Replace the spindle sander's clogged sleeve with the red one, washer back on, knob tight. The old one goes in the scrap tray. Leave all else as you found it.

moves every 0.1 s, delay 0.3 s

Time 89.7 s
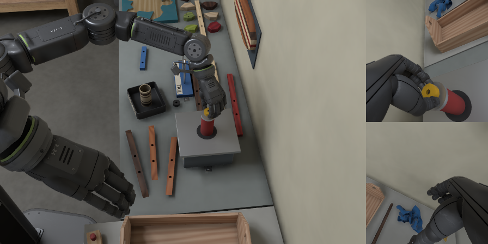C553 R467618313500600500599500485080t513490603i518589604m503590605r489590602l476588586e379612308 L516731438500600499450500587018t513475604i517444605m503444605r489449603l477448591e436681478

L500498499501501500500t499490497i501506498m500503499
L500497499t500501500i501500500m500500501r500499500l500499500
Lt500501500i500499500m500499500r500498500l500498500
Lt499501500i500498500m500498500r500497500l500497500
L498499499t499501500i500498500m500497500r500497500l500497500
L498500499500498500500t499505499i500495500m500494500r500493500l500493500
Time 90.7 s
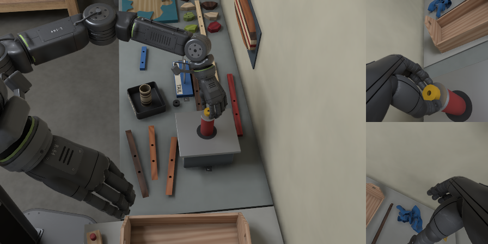C553 R467618313500600500599500485080t513490603i518589604m503590605r489590602l476588586e379612308 L517731437499600500448499586032t514483604i518438605m503438605r489441603l477439592e436680478

L498498499500448499500
L498498498499445499500
L499499498499445499500e506475486
L500499498500445499500e509485482
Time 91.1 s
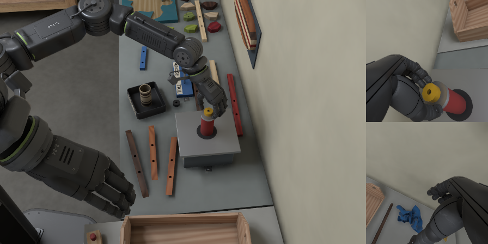C553 R467618313500600500599500485080t513490603i518589604m503590605r489590602l476588586e379612308 L517731438500600501414499552038t513486604i518436605m503436605r489435603l477434591e432673483

L500498499500450499500
L500498500500456499500
L499499500500471500500
hold
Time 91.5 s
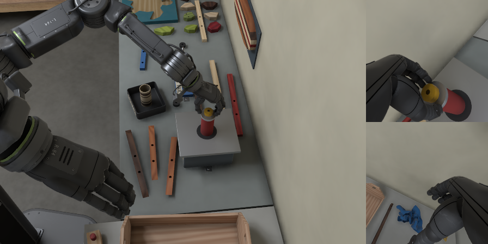C553 R467618313500600500599500485080t513490603i518589604m503590605r489590602l476588586e379612308 L517731437500600500400500492038t513486604i518436605m503436605r489435603l477434591e434667479

L498499500501495500500
hold
hold
hold
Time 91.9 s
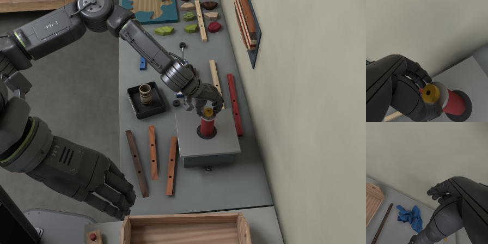C553 R467618313500600500599500485080t513490603i518589604m503590605r489590602l476588586e379612308 L517731437500600500406500467038t513486604i518436605m503436605r489435603l477434591e436666475

L499499499t500495500i500506500m500506500r500507499l500506500
Lt500489500i500511500m500512500r500512499l500512500
Lt500488501i500512500m500512500r500513500l500513500
Lt500490501m500506500r500505500l500505500
Lt500495499i500504499m500502499r501505500l500504500
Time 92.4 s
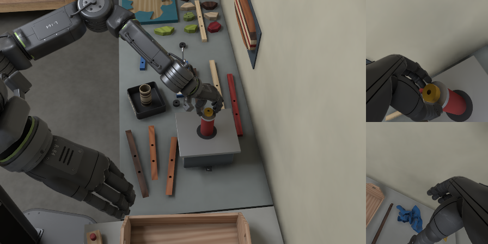C553 R467618313500600500599500485080t513490603i518589604m503590605r489590602l476588586e379612308 L517731437500600501406500467032t513484604i518439605m503439606r489439602l477437592e436666475

Lt502480493i499511496m501506497
Lt504468484i499519492m501510495
Lt505464481i499521491m501511494r500501500
Lt505463481i499523491m501514495r500501500l500501500
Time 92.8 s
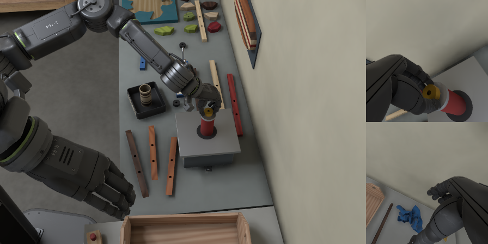C553 R467618313500600500599500485080t513490603i518589604m503590605r489590602l476588586e379612308 L517730437500600500406500467021t513478605i518444606m503445606r490448602l477447592e436666475

Lt504464482r500503500l500503500
Li498523491
Lm500514494
hold
Lt501471487i500519493m500512495
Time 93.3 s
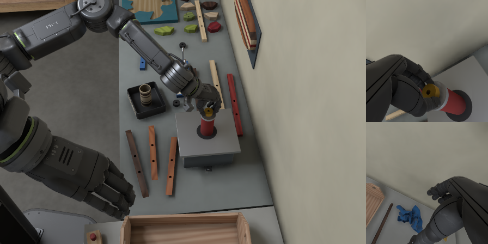C553 R467618313500600500599500485080t513490603i518589604m503590605r489590602l476588586e379612308 L517731437500600501406500467018t515476604i519445606m504445606r490452602l476450592e436666475

L498499501499503500500t501474489i501518494m501511496
L498499501499507500500t500474489
L498499501500514500500
L499499500500519500500
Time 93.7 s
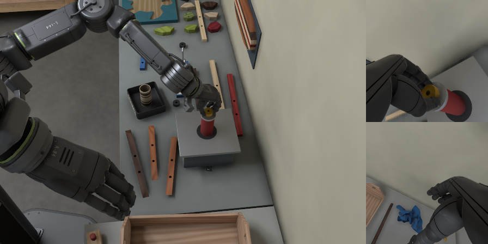C553 R467618312500600500599500485080t513490603i518589604m503590605r489590602l476588586e379612308 L517731437500600501406500467018t514476604i516445605m503445606r490453602l477451592e436666475

L499499500500523500500t499471487i500520493m501512495
L499499500500525500500t499467485i500522492m501512495
L499499500500523500500t499464481i499524490m501513494
L499499499500518500500
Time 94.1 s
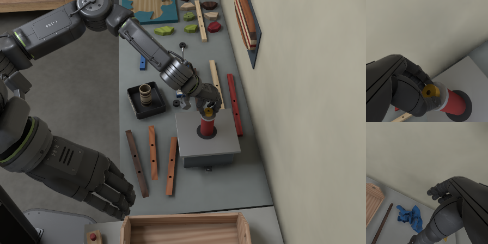C553 R467618313500600500599500485080t513490603i518589604m503590605r489590602l476588586e379612308 L517731437500600500402500482019t516476604i517444606m503446606r490453602l477451592e434667478

L499499498500513500500
L499499498500510500500m500511495
L499499498499509500500e500499500
L499499498500509500500
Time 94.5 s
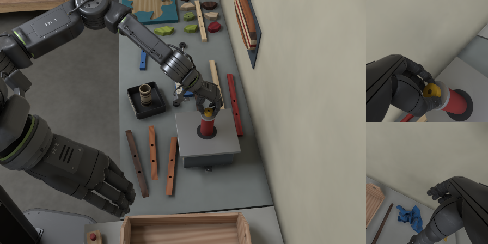C553 R467618313500600500599500485080t513490603i518589604m503590605r489590602l476588586e379612308 L517731438500600500400500507018t516476604i521445606m503447605r490453602l477451592e432669481

L500499499500509500500t499465482i494521491m502513494
L500499499500508500500
L500499500500508500500
L499499501500508500500
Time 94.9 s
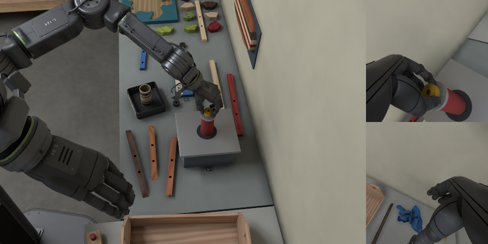C553 R466618313500600500599500485080t513490603i518589604m503590605r489590602l476588586e379612308 L517731437500600500402500517016t515475604i522447605m502446605r490453602l477451592e432669482

L499499501500509500500
L499499501500509500500
L499499501500511500500
L499499501500516500500
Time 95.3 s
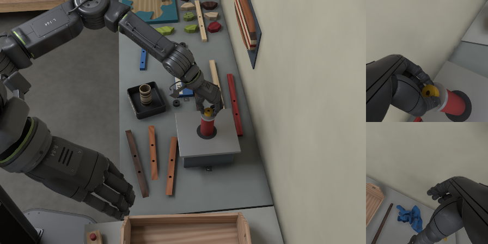C553 R467618312500600500599500485080t513490603i518589604m503590605r489590602l476588586e379612308 L517731437500600500404500527017t515475604i517445606m501446605r490453602l477451592e432670482

L499499500500522500500t496466482i500523490m503514494
L499499500500525500500
L499499501500523500500
L499499502500517500500
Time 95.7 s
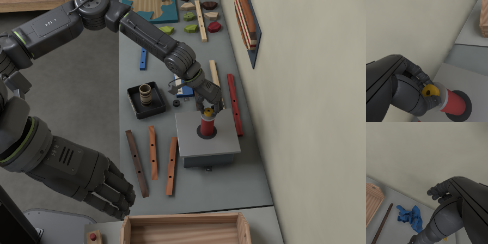C553 R467618313500600500599500485080t513490603i518589604m503590605r489590602l476588586e379612308 L517731437500600500409500541017t517475604i517445606m501446605r490453602l477451592e431672483

L499499502500512500500t492466482i503523490
L499499502500510500500
L499499501500509500500
L499499501500509500500t490467482i495518492
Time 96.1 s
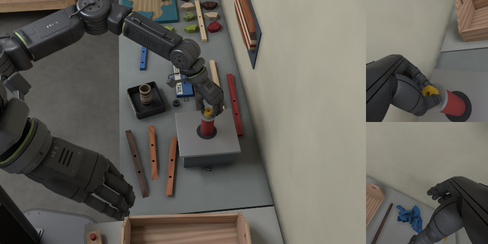C553 R467618312500600500599500485080t513490603i518589604m503590605r489590602l476588586e379612308 L517731437500600500422500562016t519474604i513446605m503446606r490453602l477451592e432676483

L500499501500509501500i494512495m501516493
L501499502500509501500
L502499504500508500500t491468483i498515494m502518492
L502499503500508500500
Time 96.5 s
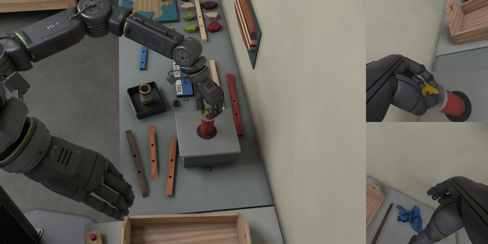C553 R466618312500600500599500485080t513490603i518589604m503590605r489590602l476588586e379612308 L516731436501600500429500570013t517473603i519451604m503445606r490453602l477451592e433678482

L502499503500508500500
L502499504500509500500
L503499504500510500500
L503499504500513500500
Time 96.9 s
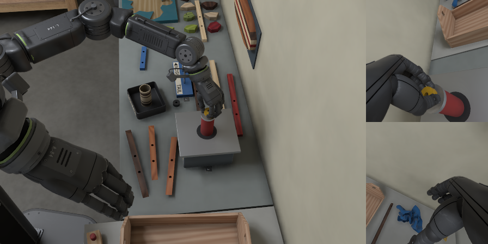C553 R466618312500600500599500485080t513490603i518589604m503590605r489590602l476588586e379612308 L516731436500600500436500577013t516473603i517450604m504444606r490454602l477451592e434679481

L503499504500513500500t501468483i500517492m499514494
hold
Lt498471484
Lt496472485m501511495r500505498
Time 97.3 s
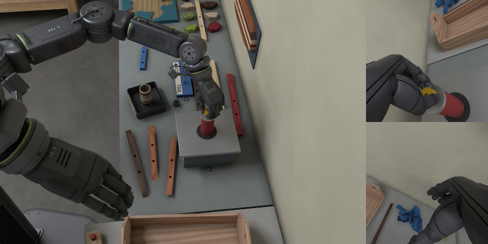C553 R466618312500600500599500485080t513490603i518589604m503590605r489590602l476588586e379612308 L516731436500600499446501584012t518472603i516450605m504445606r490455602l477451592e435681479

Lt494474486r500504498
Lt493475487i503517493
Lt495481492i503514495m501507497r500499500
Lt497493498i501504499m500503499
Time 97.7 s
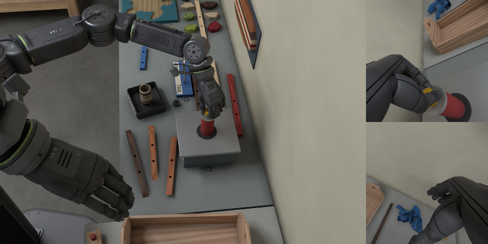C553 R466618312500600500599500485080t513490603i518589604m503590605r489590602l476588586e379612308 L516731436500600499451501587008t522469602i514450604m502448605r490456601l477451592e436682478

L501497504t499500500i498500500m499500500l500499500
Lt499501500i498499500m500499500r500498500l500498500
Lt498501500i499499500m500498500r500497500l500497500
L500500503t498502499i498499499m500498499r500497500l500497500
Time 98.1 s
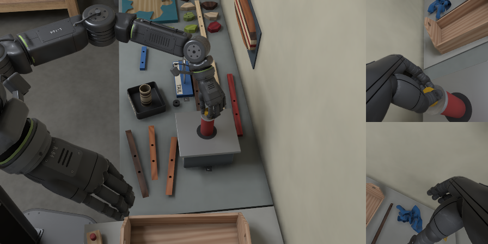C553 R467618312500600500599500485080t513490603i518589604m503590605r489590602l476588586e379612308 L516731436500600499451501587010t524471603i516449605m502447606r490456601l477451592e436681478

L500500503501498501500t496506500i499496499m500495499r500492501l500493500e501497499
L500501502501489501500t491514501i500488499m501491499r500488501l500487500e497494503
L499500501500478501500t489516502i501488500m501492500r500489501l500488500
L498500500500464500500t487514501i503492500r500489501l500491500
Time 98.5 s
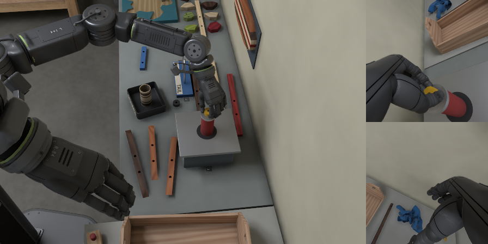C553 R467618312500600500599500485080t513490603i518589604m503590605r489590602l476588586e379612308 L517730437501600499451501587016t525473602i514444605m502445605r490453601l476448592e436681478

L498499499500454500500t494504500i503500500r500492500e489477513
L498498499500449499500t499498500i502503500r500495500
L498498498500448499500
L498498498499452499500
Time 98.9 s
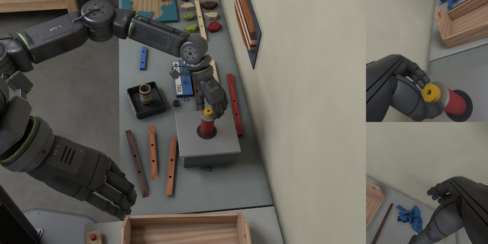C553 R467618313500600500599500485080t513490603i518589604m503590605r489590602l476588586e379612308 L517731438499600500429499570042t512489604i516433605m503436605r490439602l476435592e433676482

L500498498499458499500e507482486
L500498500500472499500
L500498500500485500500
L499499500500495500500
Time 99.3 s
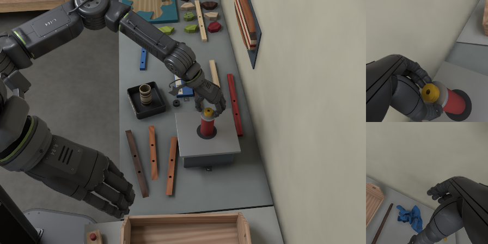C553 R467618313500600500599500485080t513490603i518589604m503590605r489590602l476588586e379612308 L517731437500600500402500520037t513486604i517436605m503436605r490436602l476434592e432668481

hold
hold
hold
L498499499t500495500i500504500m500505500r500505500l501506500
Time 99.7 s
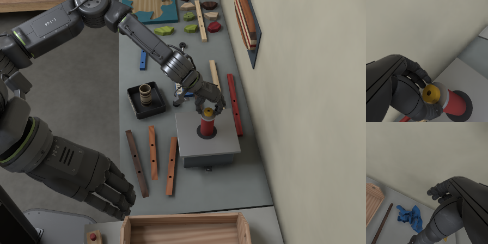C553 R467618313500600500599500485080t513490603i518589604m503590605r489590602l476588586e379612308 L517731437500600500400500501037t513486604i517436605m503436605r490436602l476434592e433666480

Lt500489500i500510500m500511500r500511500l501511500
Lt500488500i500511500m500512500r500512500l500512500
Lt500489500i500510500m500510500r500510500
Lt500496499i500502500m501501499r500504500
Lt502481493i500509497m501505497
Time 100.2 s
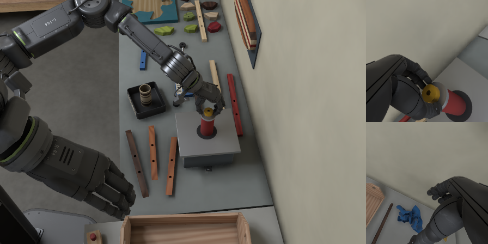C553 R467618313500600500599500485080t513490603i518589604m503590605r489590602l476588586e379612308 L517731437500600500400500501024t513479604i517442605m503443605r490443602l477441592e433666480

L498500500t504467484i500516493m501508495r500499500
Lt504464482i499519492m501511495
Lt504464482i499521492m501513495r500501500l500501500
Lt504466482r500502500l500502500
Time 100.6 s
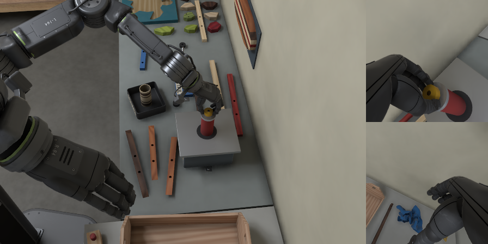C553 R467618313500600500599500485080t513490603i518589604m503590605r489590602l476588586e379612308 L517731437500600500400500501020t513477604i518444605m503445605r490449602l476447592e433667480

Li500522492m500513495
hold
hold
hold
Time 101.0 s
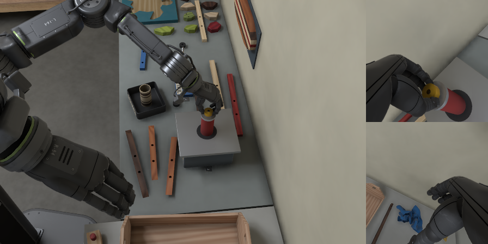C553 R467618313500600500599500485080t513490603i518589604m503590605r489590602l476588586e379612308 L517731437500600500400500501018t513475604i519444605m504445605r490450602l476448592e433667480

L500499500500502500500
L500499500500506500500
L500499500500512500500
L500499500500517500500
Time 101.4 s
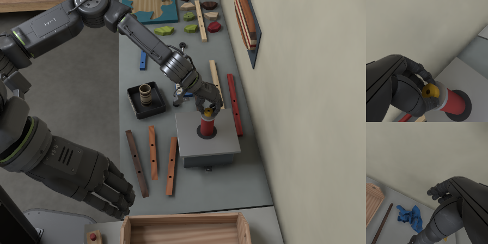C553 R467618313500600500599500485080t513490603i518589604m503590605r489590602l476588586e379612308 L517731437500600500400500501017t513475604i521446605m502445605r490450602l476449592e433667480

L500499500500521500500
L500498500500522500500
L500499499500523499500
L499499499500523499500
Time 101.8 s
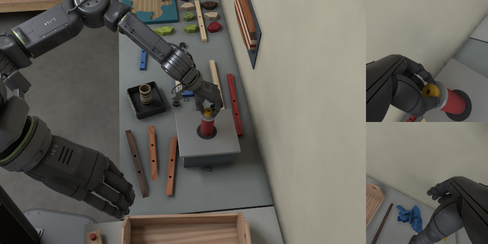C553 R467618313500600500599500485080t513490603i518589604m503590605r489590602l476588586e379612308 L517731437500600500402500518017t515475604i521446605m502445605r490450602l476449592e432668481

L499498498500521499500
L499498498500516500500i496521491
L499499498500511500500
L499498498500509500500t497467483
